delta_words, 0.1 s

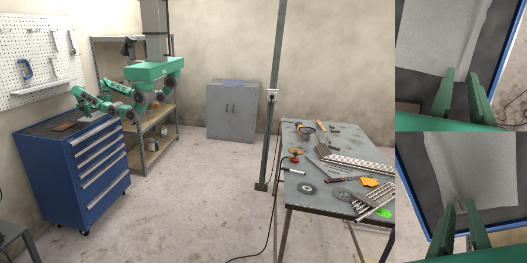R -845 669 2028, -5 99 -16, -95 0 30, 20. L -905 659 1801, 8 97 23, 96 -1 -28, 22. Base. Camera 774, -1 40 91, 100 1 0

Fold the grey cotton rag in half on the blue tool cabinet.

R down 6 close 20 L right 0 tipaway 0 B500500500
